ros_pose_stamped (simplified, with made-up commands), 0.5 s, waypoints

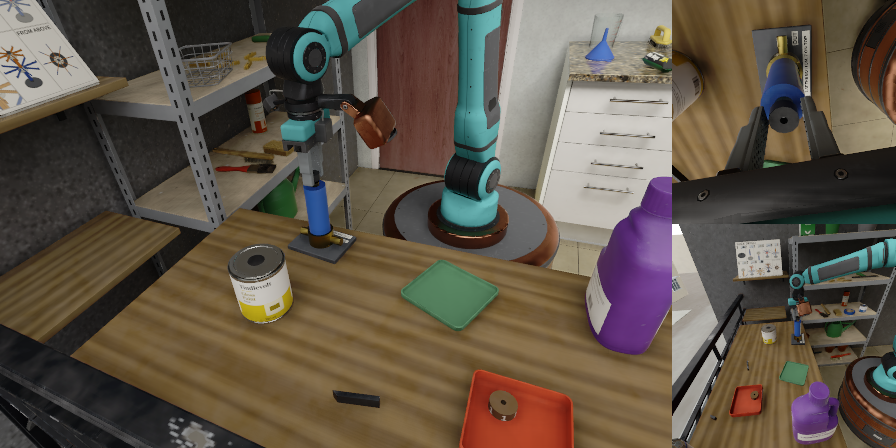R 605 -298 175, 0 0 -100, -100 8 -1, 32. Camera 1254 -1 542, -76 -31 -57, -31 95 -9
pose: {position: {x: 0.6047, y: -0.2980, z: 0.1748}, orientation: {x: -0.677, y: 0.736, z: -0.003, w: 0.001}}
gripper: {position: 0.0321}

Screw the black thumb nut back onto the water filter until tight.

pose: {position: {x: 0.6049, y: -0.2983, z: 0.1747}, orientation: {x: -0.933, y: 0.360, z: 0.000, w: 0.000}}
